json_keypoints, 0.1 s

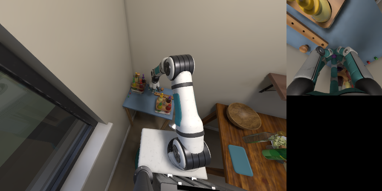R 625 151 125, 1 0 -100, 40 91 0, 8, tips 0 -12 146, 12 -4 146, 7 9 145, -8 10 146, -12 -3 145. Base. Camera 14 196 945, 55 6 -83, 10 -99 0
{"arm": {"points": [624.2, 151.1, 244.5, 619.1, 138.4, 124.5, 630.6, 164.3, 124.6], "thumb": [0.0, -12.2, 145.5], "index": [11.7, -3.9, 145.6], "middle": [7.2, 9.5, 145.0], "ring": [-7.6, 9.8, 145.7], "little": [-12.3, -3.4, 145.1]}, "base": [0.0, 0.0, 0.000]}

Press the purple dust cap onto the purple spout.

{"arm": {"points": [620.2, 110.9, 284.7, 616.2, 101.8, 164.7, 624.3, 120.1, 164.8], "thumb": [0.0, 0.7, 137.6], "index": [-7.1, 2.0, 132.8], "middle": [-2.9, -3.8, 134.9], "ring": [3.6, -4.9, 134.1], "little": [4.3, 1.0, 134.6]}, "base": [0.0, 0.1, 0.000]}
